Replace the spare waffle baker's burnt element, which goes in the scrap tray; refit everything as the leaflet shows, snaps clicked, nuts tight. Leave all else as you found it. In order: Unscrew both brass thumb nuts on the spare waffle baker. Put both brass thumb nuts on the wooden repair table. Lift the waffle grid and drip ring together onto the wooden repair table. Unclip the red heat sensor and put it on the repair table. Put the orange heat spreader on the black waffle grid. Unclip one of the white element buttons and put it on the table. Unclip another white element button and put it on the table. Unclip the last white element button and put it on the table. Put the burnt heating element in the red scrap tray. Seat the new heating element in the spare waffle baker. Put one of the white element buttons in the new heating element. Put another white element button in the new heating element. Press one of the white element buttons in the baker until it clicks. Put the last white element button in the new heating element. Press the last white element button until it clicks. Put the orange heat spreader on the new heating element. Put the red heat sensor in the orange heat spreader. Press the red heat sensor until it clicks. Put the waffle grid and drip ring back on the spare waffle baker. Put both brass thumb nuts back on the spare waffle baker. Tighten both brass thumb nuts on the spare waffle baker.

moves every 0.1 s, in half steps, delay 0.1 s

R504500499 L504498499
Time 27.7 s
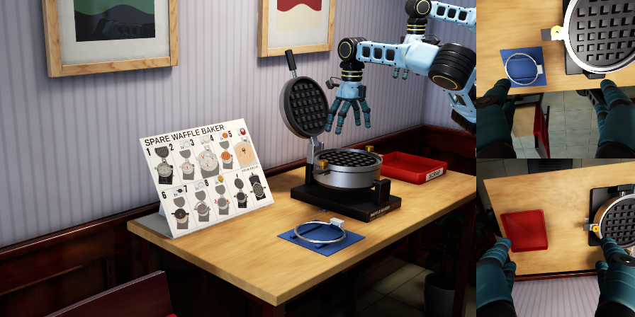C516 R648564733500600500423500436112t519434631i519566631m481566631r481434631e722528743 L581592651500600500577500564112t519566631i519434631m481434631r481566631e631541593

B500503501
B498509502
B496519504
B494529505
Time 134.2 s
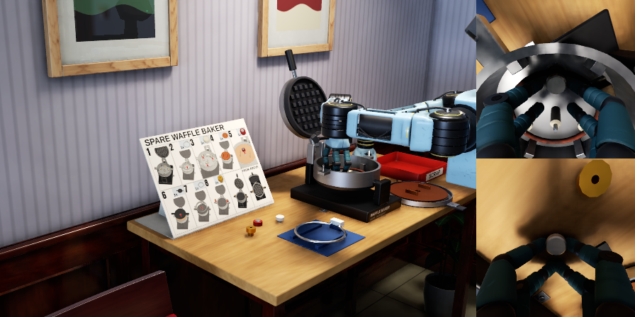C516 R613664735499600500599501512018t519483630i519518630m481505630r481495630e687590722 L580638689500600500474500596031t519523631i519476631m481476631r481524631e568580613

hold
Lt500501500
hold
Lt500495500i500504500m500505500r500495500
L500500497
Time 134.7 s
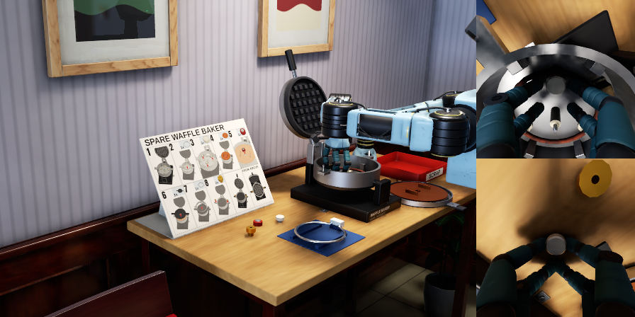C516 R613664735499600500599501512018t519483630i519518630m481505630r481495630e687590722 L580638689500600499474500597031t519523631i519476631m481476631r481524631e568579613

Lt500495500i500504500m500505500r500495500
L501502499t500497500i500504500m500505500r500495500
Lt500500499i500504500m500505500r500495500
L501502499i500499500m500505500r500495500
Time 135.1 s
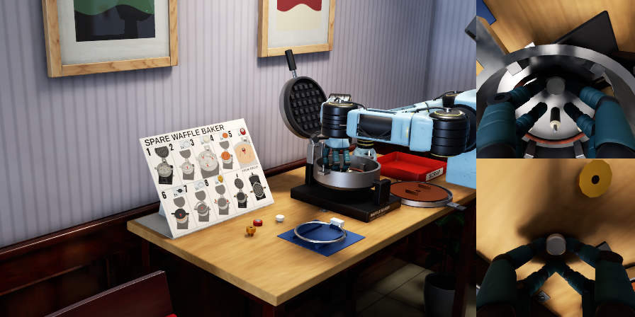C516 R613664735499600500599501512018t519483630i519518630m481505630r481495630e687590722 L580638689500600499474500596023t519519631i519480631m481482631r481518631e568579613

Li500499500m500505500r500495500
Lm500505500r500495500
Lt500501500m500505500r500495500
L500500497m500505500r500495500
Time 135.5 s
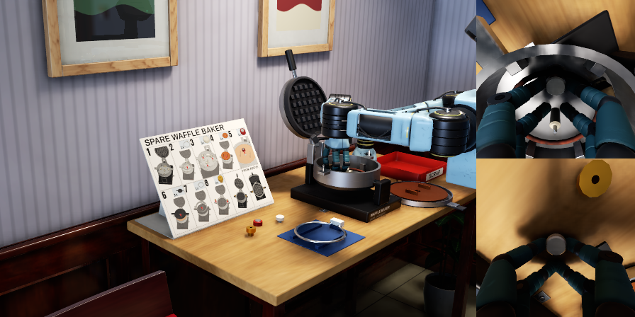C516 R613664735499600500599501512018t519483630i519518630m481505630r481495630e687590722 L580639689500600499474500596025t519520631i519479631m481488631r481513631e568580613

Lm500505500r500495500
Lm500505500r500495500
Lm500505500r500495500
Lt500494498i500511496m500510495r500490495
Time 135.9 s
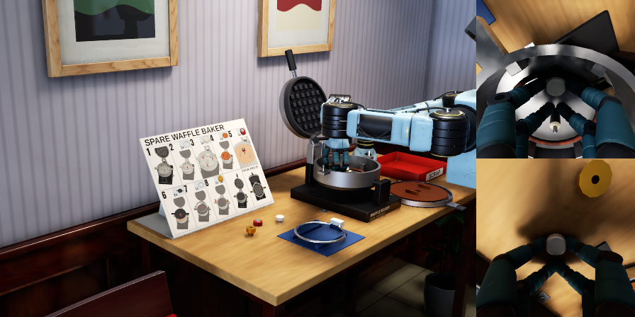C516 R613664735499600500599501512018t519483630i519518630m481505630r481495630e687590722 L580639689500600499474500596025t519521631i519479631m481493631r481507631e568580613

Lt500480492i500531485m500528481r500472481
L501498499t500470485i500543472m500539466r500461466
L501496499t500472485
L501492499t500471484i500542470m500539465r500461465
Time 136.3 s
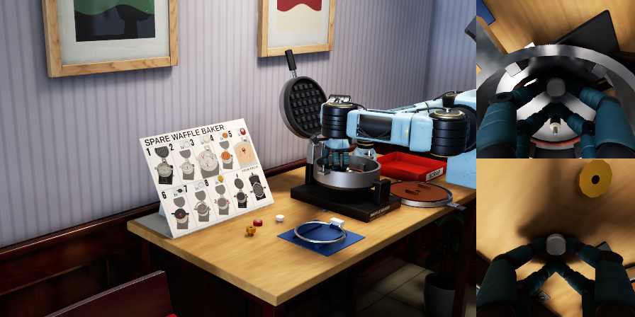C516 R613664735499600500599501512018t519483630i519518630m481505630r481495630e687590722 L580639689500600499474501596017t519517629i519483630m481496630r481505630e568580613

L501490499t500470482i500545466m500541461r500459461
L501486499
L501486496
Rt500511496i501482493m500483491r500517491 L500486497
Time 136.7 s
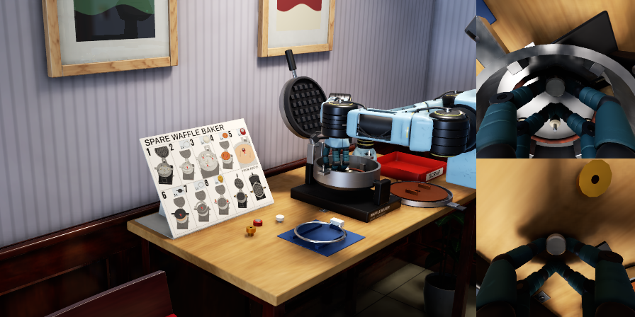C516 R613664735499600500599501512018t519483630i519518630m481505630r481495630e687590722 L580637689500600500474500596017t519516629i519483630m481496630r481505630e568579613

Rt500512496i501480492m500481490r500519489 L500484497
Ri501480492 L501482499
Ri501480492 L501480499
Ri501480492 L501484499
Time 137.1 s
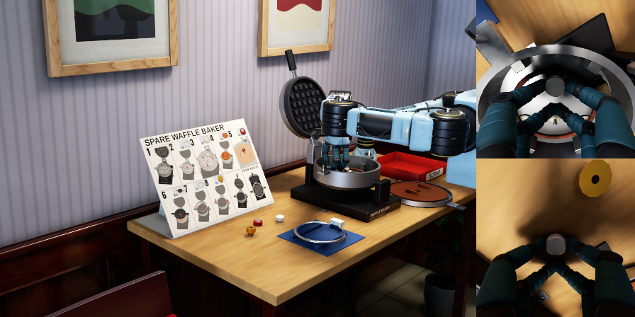C516 R613664735499600500599501512018t519483630i519518630m481505630r481495630e687590722 L580635689500600499474500596017t519516629i519483630m481496630r481505630e568578613

hold
hold
hold
hold
Rt500506498i501490497m500490495r500510495 L499474496t500475488i500540473m500537469r500463469
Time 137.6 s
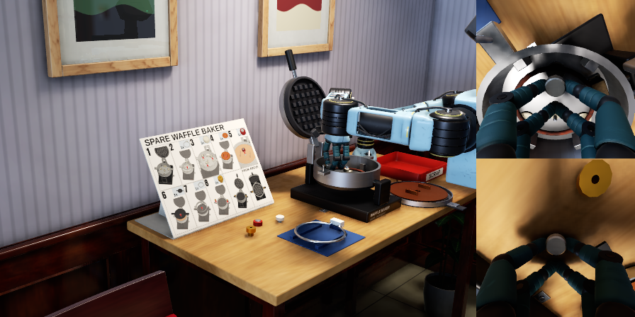C516 R613664735499600500599501512018t519483630i519518630m481505630r481495630e687590722 L580634689500600499474500596017t519516629i519483630m481496630r481505630e568577613

R501502499500498500500t500499500i500499500m500500499r500501500 L492450491500502500500t500479491i500535479m500532475r500468475
R501500499500500500500t500498500i500502500m500502500r500498500 L465432476t500482492i500532482m500529479r500471479
Rt500496500i500504500m500504500r500496500 L437432458500504500500t500484493i500529485m500527482r500473482
R500500497t500489500i500511500m500516500r500484500 L409454441500506500500t500485494i500527487m500525484r500475484
